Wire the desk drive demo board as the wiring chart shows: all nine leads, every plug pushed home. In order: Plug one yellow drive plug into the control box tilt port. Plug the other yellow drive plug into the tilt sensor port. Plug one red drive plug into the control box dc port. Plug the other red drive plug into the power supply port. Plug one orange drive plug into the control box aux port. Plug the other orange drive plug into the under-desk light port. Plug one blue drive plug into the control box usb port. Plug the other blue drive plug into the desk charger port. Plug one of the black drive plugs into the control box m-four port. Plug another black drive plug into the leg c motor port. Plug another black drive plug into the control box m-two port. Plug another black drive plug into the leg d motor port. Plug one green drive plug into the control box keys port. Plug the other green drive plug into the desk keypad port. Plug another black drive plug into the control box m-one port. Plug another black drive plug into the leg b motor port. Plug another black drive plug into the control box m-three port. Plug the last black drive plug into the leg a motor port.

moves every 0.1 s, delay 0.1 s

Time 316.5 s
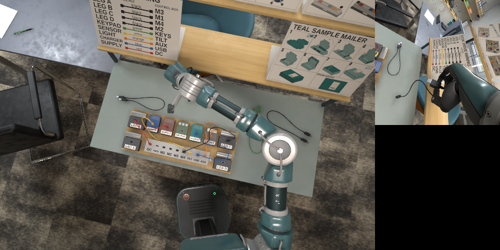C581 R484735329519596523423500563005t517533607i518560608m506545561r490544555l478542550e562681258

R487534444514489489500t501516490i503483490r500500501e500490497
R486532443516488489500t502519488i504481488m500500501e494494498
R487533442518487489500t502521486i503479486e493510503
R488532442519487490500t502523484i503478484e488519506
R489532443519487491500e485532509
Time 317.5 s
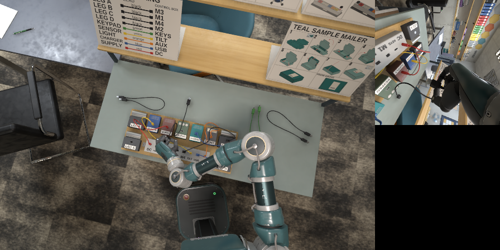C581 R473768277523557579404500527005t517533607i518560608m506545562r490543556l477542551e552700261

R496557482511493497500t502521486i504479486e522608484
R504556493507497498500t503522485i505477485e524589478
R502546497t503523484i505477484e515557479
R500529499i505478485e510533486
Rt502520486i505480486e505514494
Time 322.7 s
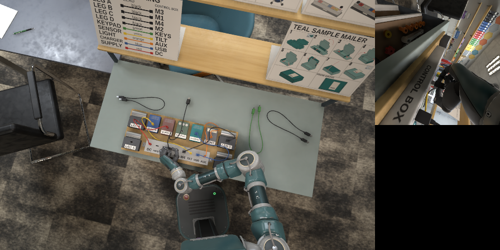C581 R472809269517541590402502518004t512534606i518561609m506545563r490543556l478542551e559754245

R505513496
R505513496
R505510496
R505509496
hold
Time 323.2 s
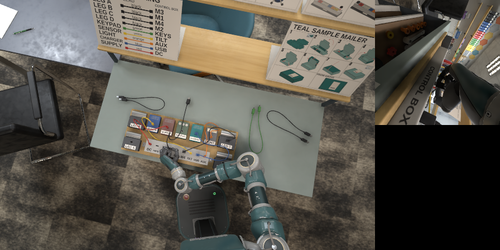C581 R472811269517541590402502518004t513535605i518562609m506545563r490543556l478542551e560756244

hold
hold
R502503497500500499500t504511494i502486492
R499499498500500500500t501500500i500499500
R498498499t500499500i500501500
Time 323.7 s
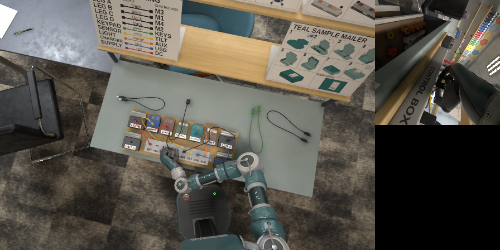C581 R472811269517541590402502518004t513534605i518562609m506545563r490543556l478542551e560756244

R499498499501500500500t500498500i501502500
R499496499502500499500t500498500i500502500
R498493499502500499500t500497500i500502500
R498491499502500498500t501494500i499505499m500499504r500498503l501498502
R498492499503501498500t502495501i499504499m500498507r500499503l500499502
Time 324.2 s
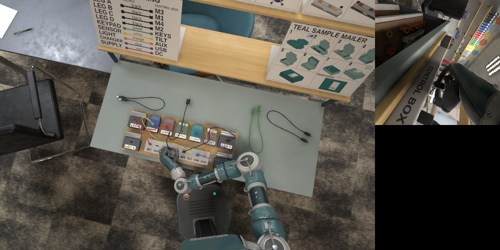C581 R472809269517540590402502518009t513531606i518565609m506545563r490543556l478542551e559756244

R499495499t503497501i499502499m500498507r500498506l500499504
Rt503499500m500500506r500500504l500499503
Rm500500505r500500502l501497504
Rr500500502l501499504
Rt501503500i501497499r500499504l501500504
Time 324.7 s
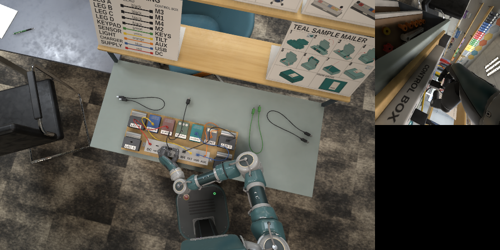C581 R472807269519537591402503519015t517526606i517568608m506544572r490541562l478539556e558756244

Rt501505500i501494499
Ri501495500
Ri500495500
Ri500495500
Ri500499500
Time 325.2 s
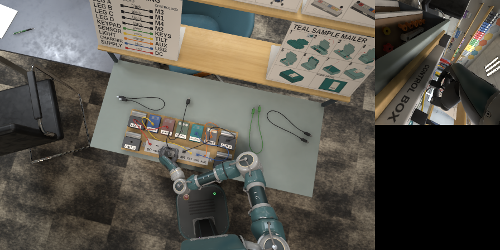C581 R472807269519537591402503519007t518531606i518563608m506543574r490540566l479539560e558756244

Rt501506497i502492496m500500499r500500499l500500499
Rt501516491i503485490m500500497r500500497l500500497
Rt503522487i505479485
Rm500500497r500500497l501500497
Rt503523487i502477484m500500497r500500497
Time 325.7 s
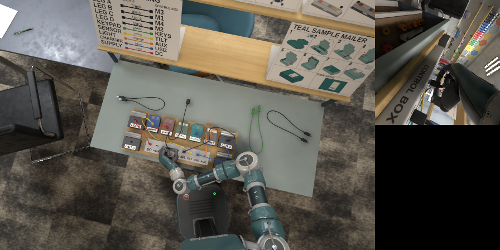C581 R471807269518537591402503519005t518533605i522561608m506543571r490540563l478540557e558756244

Rm500500497l501501498
R498500499t503524485m500500497r500500497l500501498
Rm500500497l500500498
Rm500500497r500501497l500500498
hold
